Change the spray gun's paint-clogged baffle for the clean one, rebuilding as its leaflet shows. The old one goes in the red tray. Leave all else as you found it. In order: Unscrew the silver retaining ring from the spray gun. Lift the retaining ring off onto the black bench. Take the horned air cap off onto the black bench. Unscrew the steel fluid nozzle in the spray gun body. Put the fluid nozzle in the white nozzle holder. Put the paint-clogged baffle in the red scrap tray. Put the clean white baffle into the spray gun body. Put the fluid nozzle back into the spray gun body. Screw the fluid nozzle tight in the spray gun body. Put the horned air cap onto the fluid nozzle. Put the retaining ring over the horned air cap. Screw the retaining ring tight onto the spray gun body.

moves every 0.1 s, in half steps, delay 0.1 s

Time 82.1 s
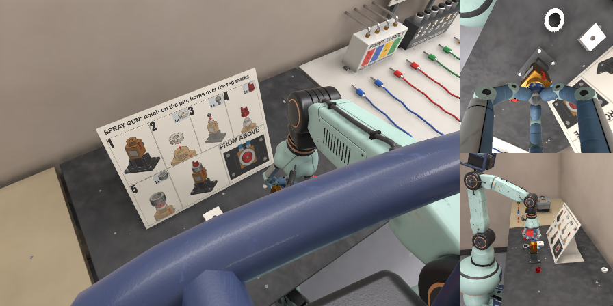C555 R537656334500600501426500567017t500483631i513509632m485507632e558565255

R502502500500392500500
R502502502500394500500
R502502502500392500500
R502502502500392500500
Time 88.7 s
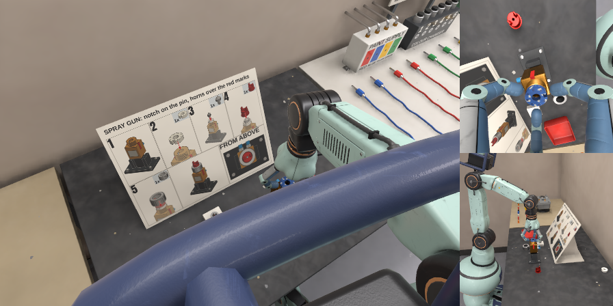C555 R537658334499600500473500404046t500469633i527516632m473516632e557565256

hold
hold
Rt500503500i496497500m504498500
hold
Ri496497500m504498500
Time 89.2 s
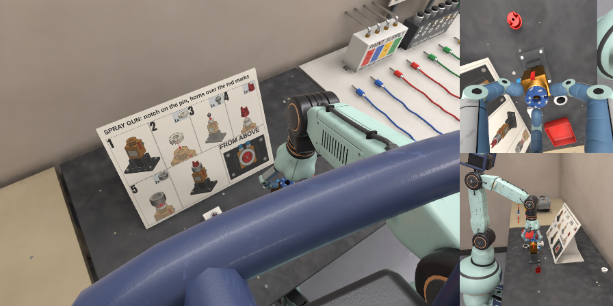C555 R537659334500600500473500404043t500471633i525514632m475515632e557565256

Rt500506500i496498500m504497500
Ri496498500m504497500
Ri496498500m504498500
Rt500498500i499500500m501500500
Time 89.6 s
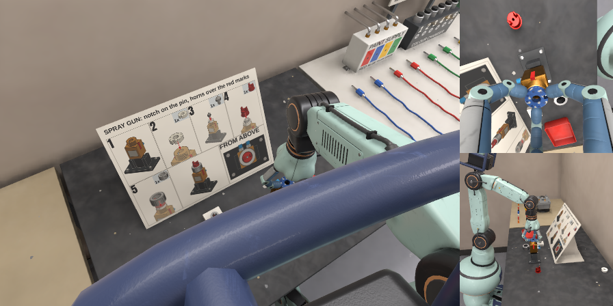C555 R537659334500600500473500404033t500476633i521512633m479512632e557565256

Rt500503497i493496496m506496496
Rt500509494i487492491m513492491
Rt500513493i483490488m517490488
R500494500i484492489m515491490
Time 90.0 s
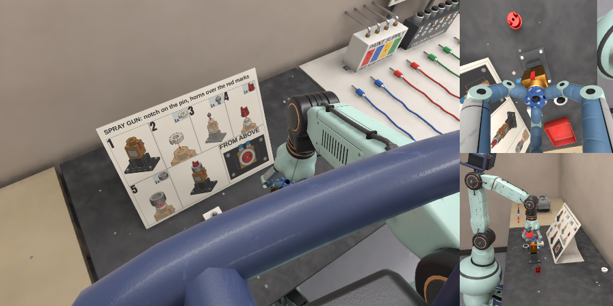C555 R537659334500600500473500404030t500476631i519511632m480511631e557565256

R500480500m514491491
R482474488506500501500
R452480465515502506500
R425496446526504517500
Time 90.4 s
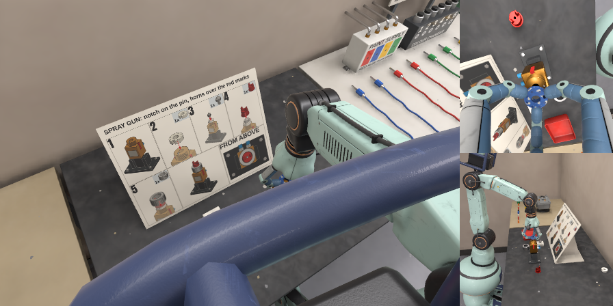C555 R536655333499600502473502404029t500477632i520510631m481511631e559565253

R412516436533504528500
R412532434528504529500
R408540436513504525500
R409542440498504520500
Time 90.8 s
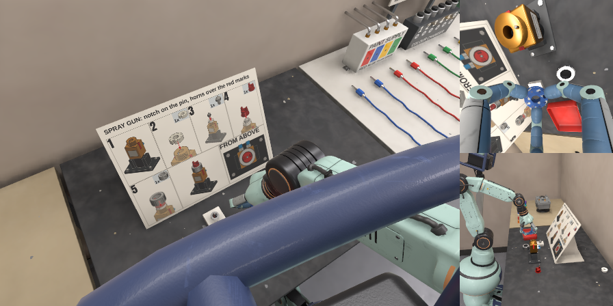C555 R515659319482595524468518407029t500477632i519510631m481512631e575567242

R404546439492502515500
R406546438487502510500
R406548438482504500500
R404550439476504487500
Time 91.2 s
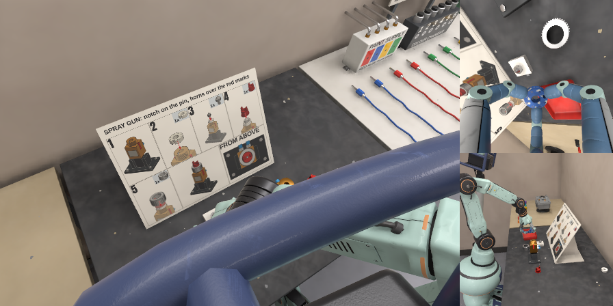C555 R495669306475595519464509407029t500477632i519510631m481512631e578566256

R405550443472504471500
R411548446476504467500
R424544452483502476500m513489491
R450530468490502487500
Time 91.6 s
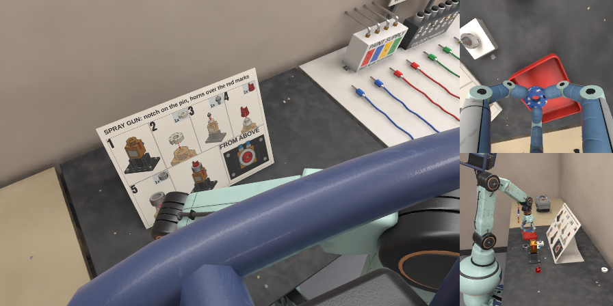C555 R476679294496600503462501408029t500477632i519510631m481512631e551567273

R478514484
R496504496
hold
hold
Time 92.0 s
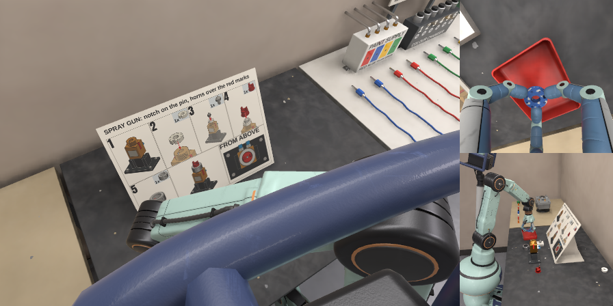C555 R471682290500600500461500408029t500477632i519511631m481511631e541570275

R488516503500498500500
R481530506
R485540506
R496542502
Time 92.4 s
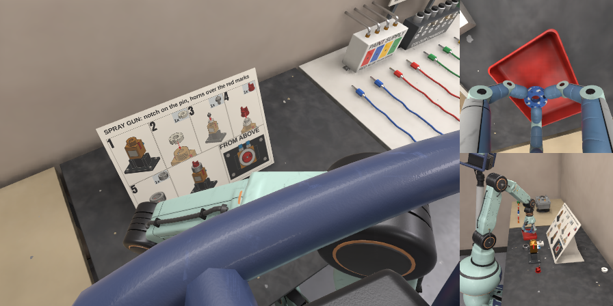C555 R468686291500600500462500408029t500477632i519511631m481511631e537571277

R502532500
R500522500
hold
hold
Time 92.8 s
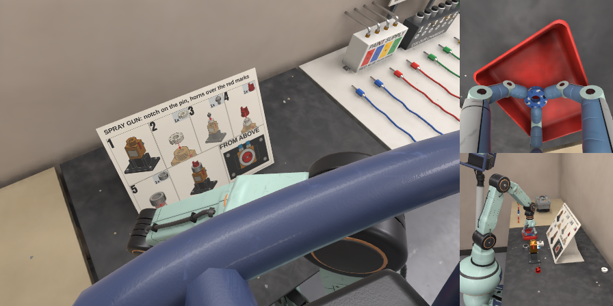C555 R468692291500600500462500408029t500477632i519511631m481511631e532573278

hold
Rt500509495i488493493m510492494
R500502500t500503498i496497498m504497498
Rt500499500i501500500m499500500
R500502500500502500500t500497500i503502500m497502500
Rt500495500i504503500m496502500
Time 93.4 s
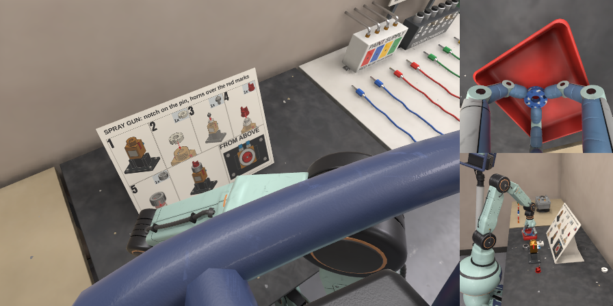C555 R468692291500600500462500408032t500475632i520511632m480512631e532573278

R500500500t500493501i507504501m494504501
R500490500t500495501i505503501m495503501
R500480500t500498501
R500468500
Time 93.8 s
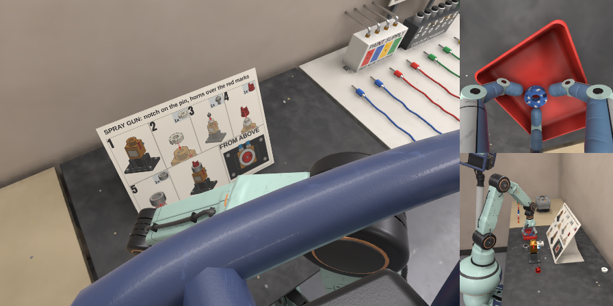C555 R468691291500600500461500408045t500469633i526515632m474515632e533573278

R502454502
R511430511500498500500
R523408522500496502500
R540404536503494508500
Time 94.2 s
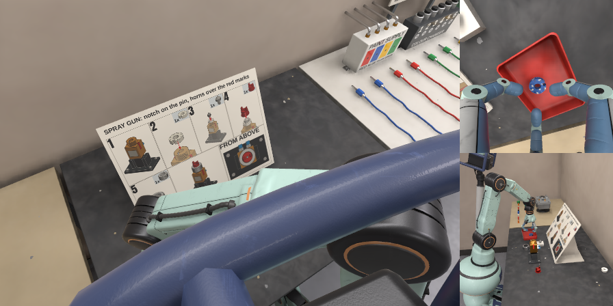C555 R470678293499600500462500407046t500469633i527515632m473515632e540570276

R556412550505492509500
R568424563509494511500
R575432570514496515500
R581444573518498514500
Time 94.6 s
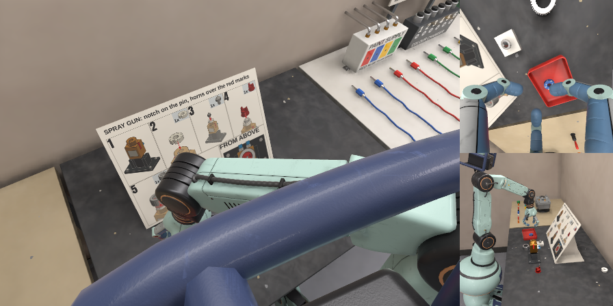C555 R482660305490599505466502406046t500469633i527515632m473515632e559566269

R583454575520502514500
R579464577522504514500
R582470581525508511500
R584476585527512509500
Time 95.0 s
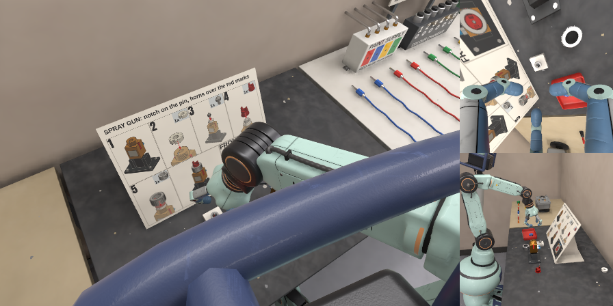C555 R500650322478596520464511407046t500469633i527515632m473515632e573565254

R585482587529514507500
R583488591529516503500
R581492591526516501500
R579498594526516499500
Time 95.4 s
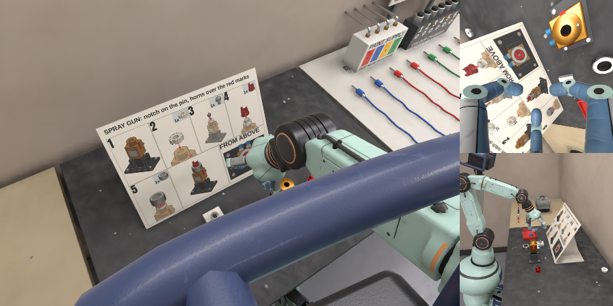C555 R518646341477589540454526415046t500469633i527515632m473515632e569566242

R577504594522518499500
R574510596516522502500
R572516602513526507500
R567522607506530513500
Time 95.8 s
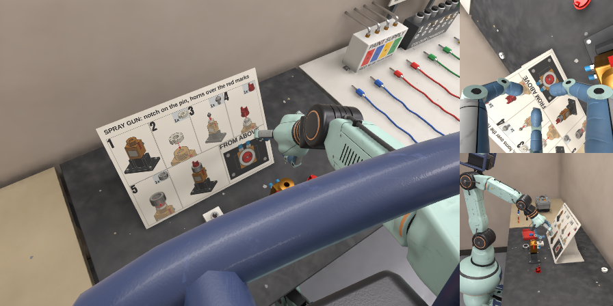C555 R534646362481582554443536426046t500469633i527515632m473515632e558566246

R563526609498532520500
R555532610495530523500
R545536612493522523500
R533540613490510519500
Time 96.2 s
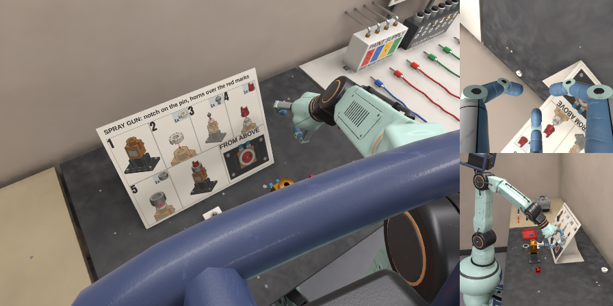C555 R546652385481581556424524439046t500469633i527515632m473515632e553566268

R521546614489498513500
R505552614491488507500
R489554612492482501500
R470554606494478497500
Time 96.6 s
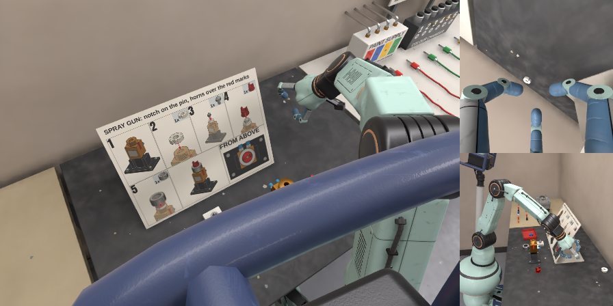C555 R549662410472583548425512435046t500469633i527515632m473515632e556574297

R455554598495474494500
R438554592499470492500
R429550583503472492500
R436540560505478493500
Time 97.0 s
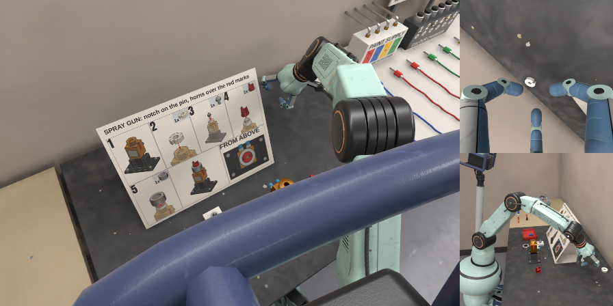C555 R540671428468586539438513422046t500469633i527515632m473515632e557591321

R452530538506486495500
R474516519504492498500
hold
hold
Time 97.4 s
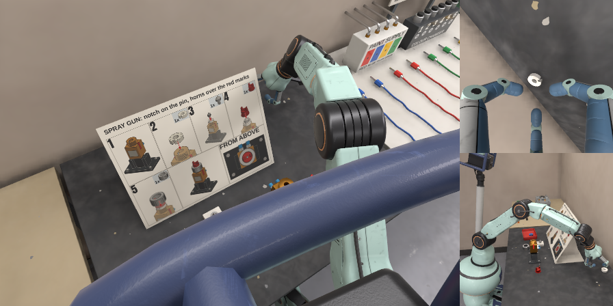C555 R530677438467587537449517415046t500469633i527515632m473515632e554601330

hold
R500502500t500504502i499500502m501500502
Rt500519507i497500510m502498510
Rt500537508i491498518m507496518
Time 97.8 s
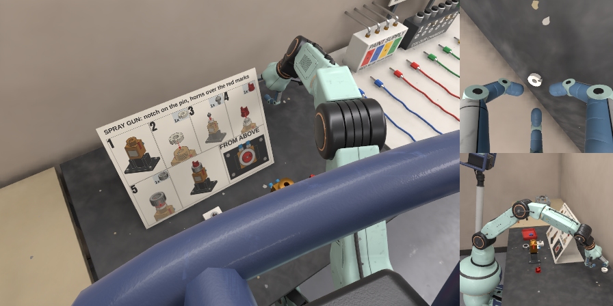C555 R530677438467587538449517416044t500472635i526515634m473516634e554601330

Rt500550499i490498519m507495519
Rt500544490i488497511m509494512
Rm509494504
Rt500512493
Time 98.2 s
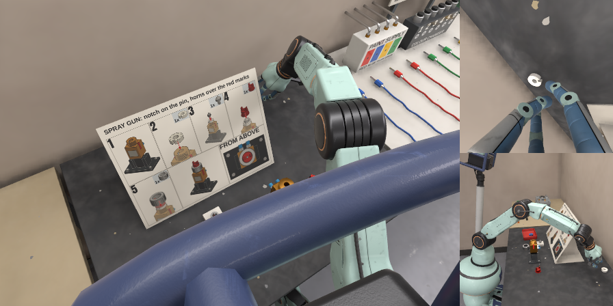C555 R530677438467587538449517416033t500526636i518515655m479512656e554601330

Rt500502498i496498499m505497499
Rt500493505i496496493m511494490
Rt500482511i497495476m505498476
Rt500476512i504498461m500501461
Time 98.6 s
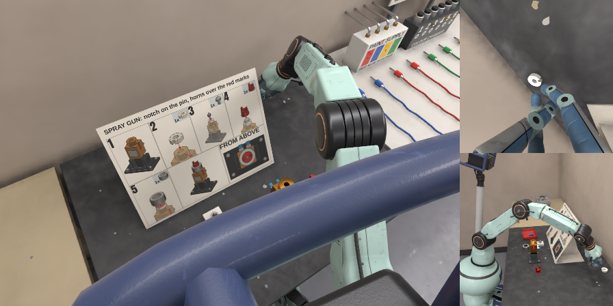C555 R530677438467587538449517416018t500528635i509509650m492504649e554601330

Rt500477510i508501466m490506465
Rt500479510m493506476
Rt500486506i501502488m499503490
Rt500495502i502502495m498502497
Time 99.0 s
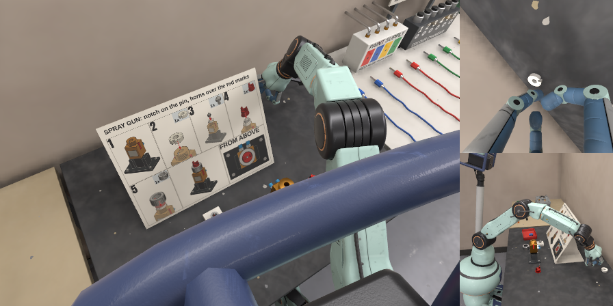C555 R530677438467587538449517416009t500503646i515508612m485508610e554601330

Rt500498501m499501498
R493504507i501501499
R484512518
R475522525
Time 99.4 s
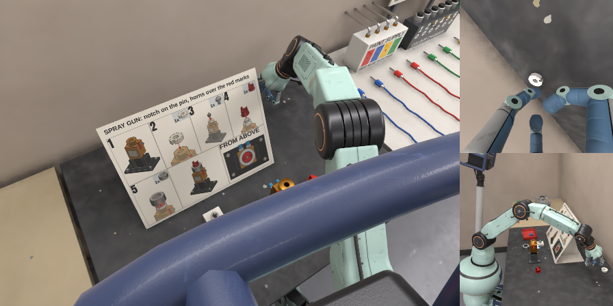C555 R529678439467587538449517416010t500500647i516510608m484509608e553602331

R471528528
R476530523
R486528516
R493522507
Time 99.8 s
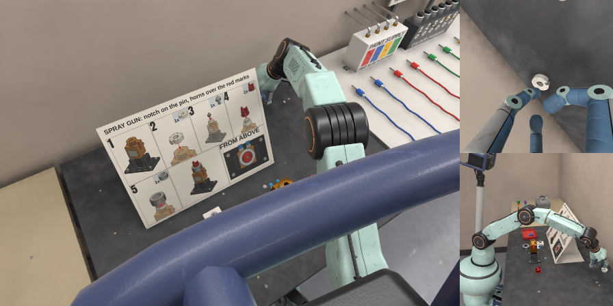C555 R523684444467587537449517416010t500500647i516510608m484509608e551609336

R498516502
R500512500
R500510500
R500506500
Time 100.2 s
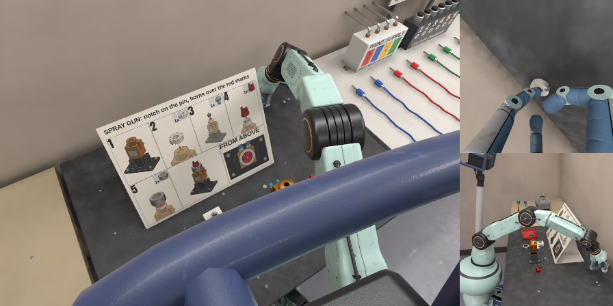C555 R523687445467587538449517416010t500500647i516510608m484509608e551612337

hold
hold
R507502493500502498500
R515502486t500499499
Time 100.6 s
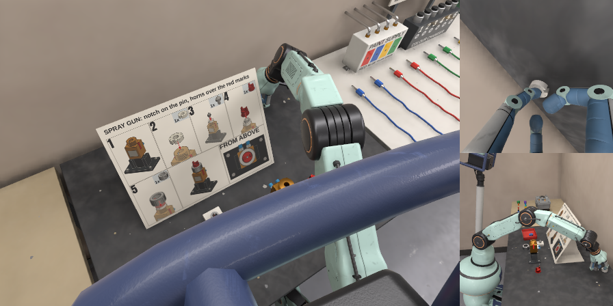C555 R523688445467587538449517416010t500501647i516510608m484509608e551612338

R523500475498504496500
R531498468497506494500
R536498464495506494500
R540500461495508494500t500500501
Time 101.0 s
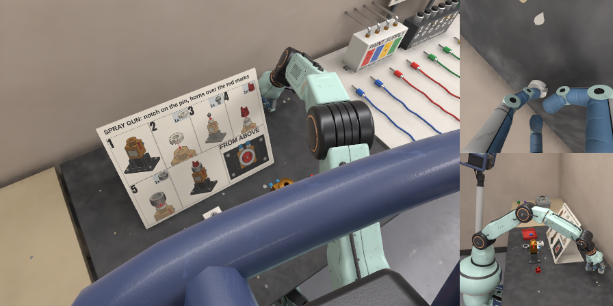C555 R529688439471588538447518417010t500500646i516510608m484509608e552606334

R542500461495508493500
R542498459495506493500
R542500459495506494500
R540500461495508494500
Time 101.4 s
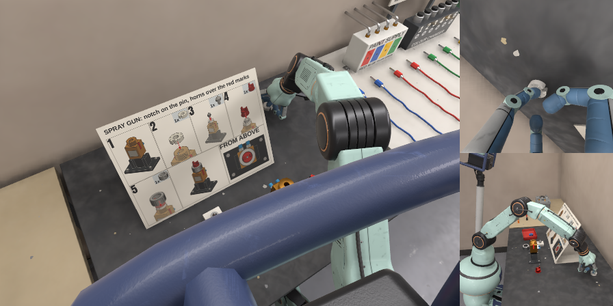C555 R538688430477590536443518420010t500500647i516510608m484509608e553598328

R536500464495508494500
R532500466493506495500
R527500475495504494500
R518500484
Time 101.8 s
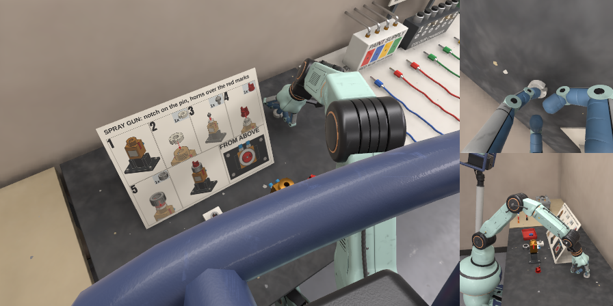C555 R545688423482592535440517422010t500500647i516510608m484509608e555592323

R509496491498502498500
R502490498
R498480502
R498472502
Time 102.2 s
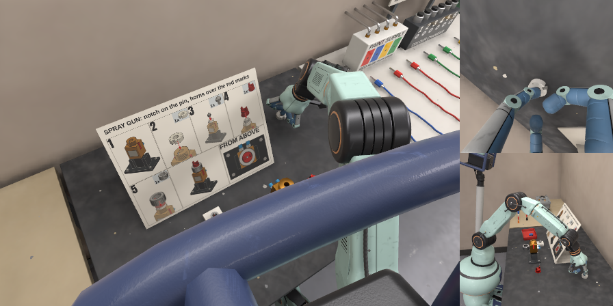C555 R548686420484593534439517423010t500500647i516510608m484509608e555591321

R500460500
R500452500
R500458500
R502474498
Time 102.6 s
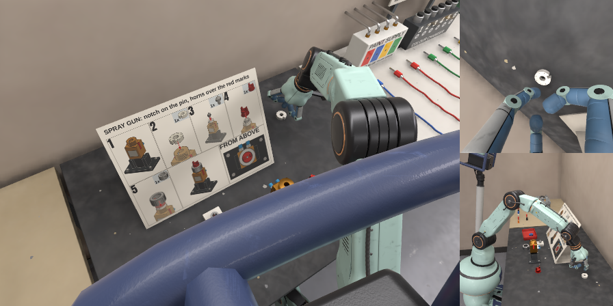C555 R548677421484593534439517423010t500500647i516510608m484509608e555589319

hold
R500496500
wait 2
Rm500500501
Rt500488504i503502511m497502511
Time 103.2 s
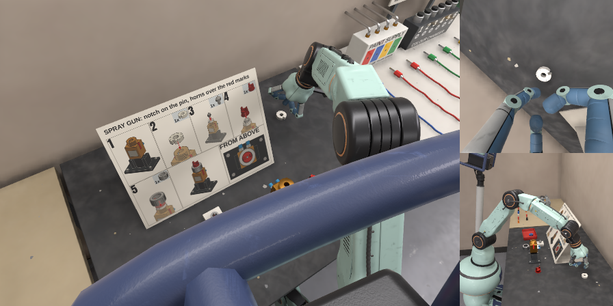C555 R548675420484593534439517423010t500500647i516510608m484509608e556588318

Rt500462508i517510531m483510531
Rt500439504i540523537m460523536
Rt500436495i548527524m452528524
Rt500456492i533519508m467520508
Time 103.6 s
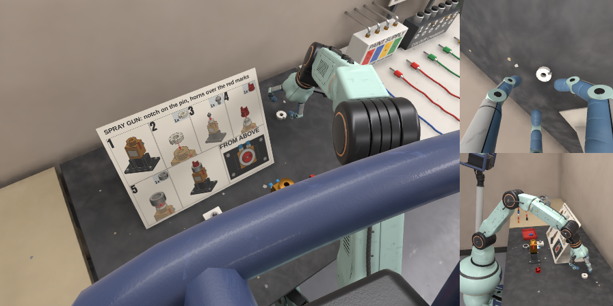C555 R548675420484593534439517423062t500462655i534520640m466519640e556588318

Ri518510499m482511499
hold
Rt500498499
Rt500505500i495497500m505497500
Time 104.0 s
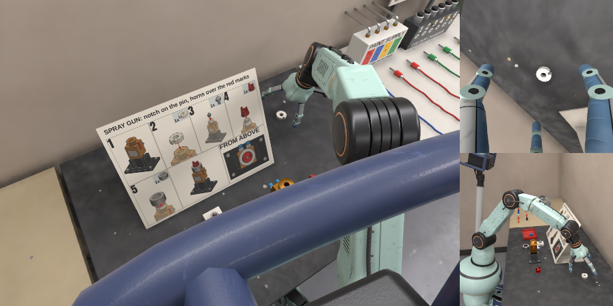C555 R548675420484593534439517423142t500418647i570541647m430541647e556588318

R500500500498502500500t500512500i490494500m510494500
R500500502496504500500t500512500i491495500m510494500
R500502502496506500500t500509499i491495499m509495499
R500502500494506501500t500506499i491495499m509495499
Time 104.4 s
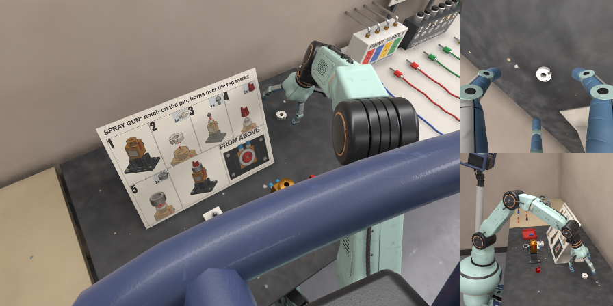C555 R548675421484593533438516424126t500429647i561535647m439535647e556588318

R498502500494506499500t500504500i491495500m509494500
R498502502494508499500t500505500i490494500m510494500
R498504502492510501500t500507500i490494500m511494500
R500502502492510501500t500508500i490494500m510494500
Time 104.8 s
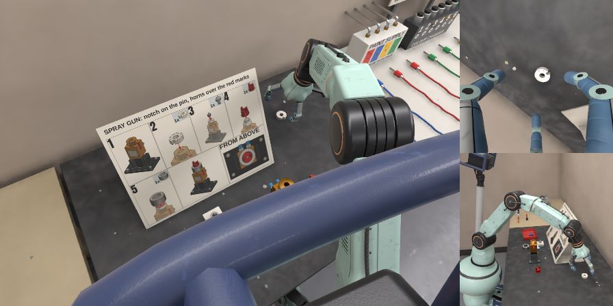C555 R548675421486595529434513426104t500436647i550529647m450529647e555589320

R500504500492510499500t500509500i490494498m510494497
R500504500492510499500t500508500i490494494m510494493
R500504502492510499500t500508500i490494490m511494489
R500504502492510499500t500508500i490494488m509495489
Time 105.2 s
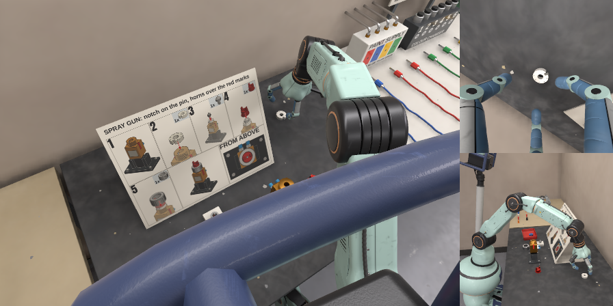C555 R548676421488596524427508432072t500448647i535520643m466520642e555592322

R498506502492510499500t500512494i496498494m504498494
R498506502492510499500t500512490i497498496m502499497
R498506502492512499500t500512488m501499499
R500508500492512499500t500509495i497498497m504498498
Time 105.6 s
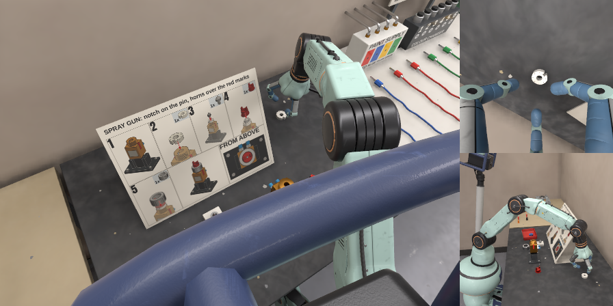C555 R548677421491598519423505437053t500461641i528516634m472516633e555595325

R500508502492512497500t500506502i491495496m509495496
R498508502492510497500t500498502i500501500m499500500
R498508502492510499500t500500496m497502502
R498506502492512499500t500499496i504502502m496502502
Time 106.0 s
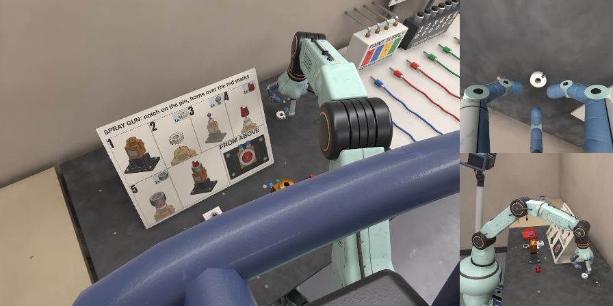C555 R548679421494599513417502444042t500468638i524514631m476514631e554598328

R500508500492512497500t500501497i502501501
R500510500494510497500t500500498
R500508502494510499500t500500499
R500508502494510499500
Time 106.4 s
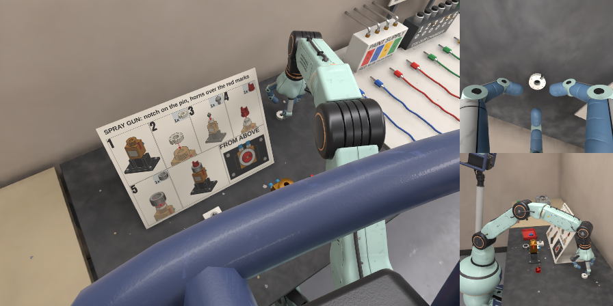C555 R548681421497600508412501452046t500469633i527515633m474515633e554602331

R498508502494508497500
R498508500494508497500
R500506502494508499500
R500504502496508498500
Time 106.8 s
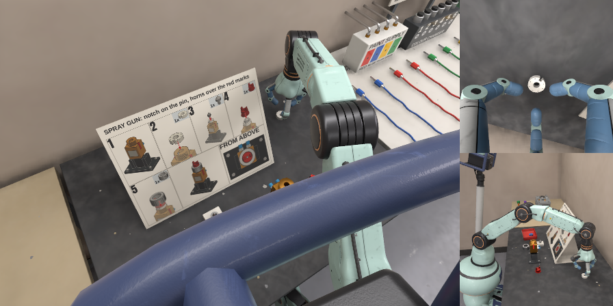C555 R548682421499600503409500458046t500469633i527516633m474515633e553606334

R500506500496506498500
R498506500496504498500
hold
hold
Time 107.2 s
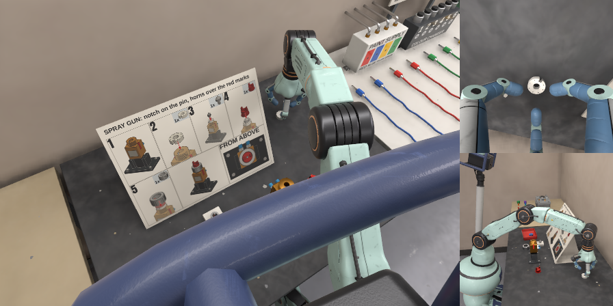C555 R548683422500600500408500462046t500469633i527516633m474515633e553608336

hold
R500526500
R500550500
R500548500
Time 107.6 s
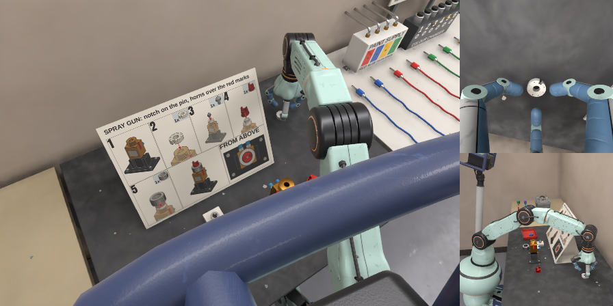C555 R548685421500600500408500462046t500469633i527516633m474515633e553609336

R500530500
R500516498
hold
hold
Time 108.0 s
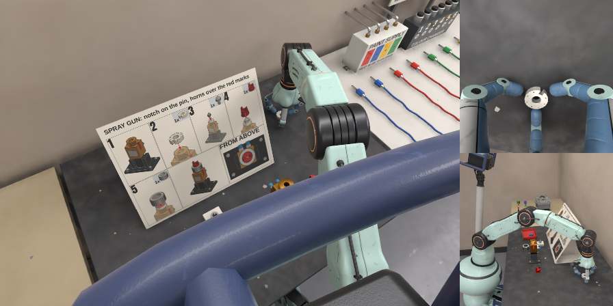C555 R547693421500600500408500461046t500469633i527515632m474515632e553611337

Rm499501500
Rt500504500i496498500m504498500
hold
Ri496497500m504498500
Rt500505500i496497500m504498500
Ri496498500m504498500
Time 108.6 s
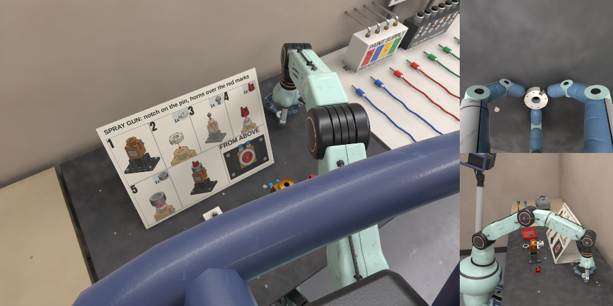C555 R547693421500600500408500462039t500472633i524514632m477513632e553611337

Rt500504500i496498500m504498500
Rt500498500i498499500m500500501
Rt500503497i494496496m506496496
Rt500508495i488493492m513493492
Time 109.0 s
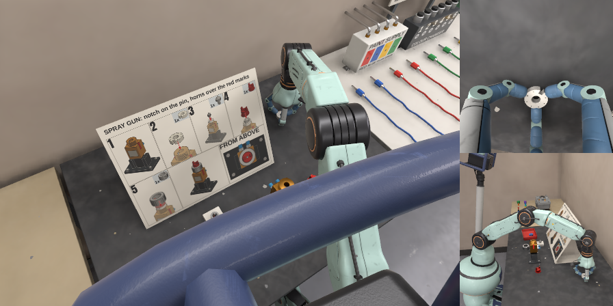C555 R547693421500600500408500462032t500475633i520511633m480512633e553611337

Rt500513493i483491488m517490488
R500498502m516491489
R500488502i484492490
R501476494502500500500t500511494
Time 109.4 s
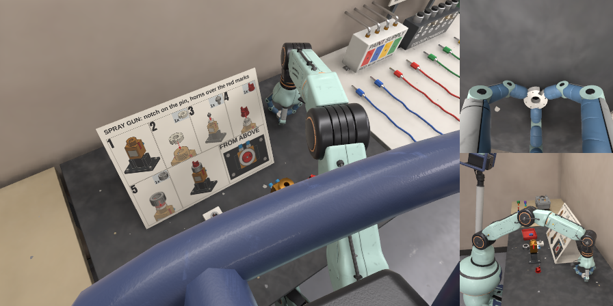C555 R547693421500600500408500461028t500477631i519510631m481511631e553611337

R510458467512500501500
R521442437524498501500
R525440417534496502500
R524448411545496503500
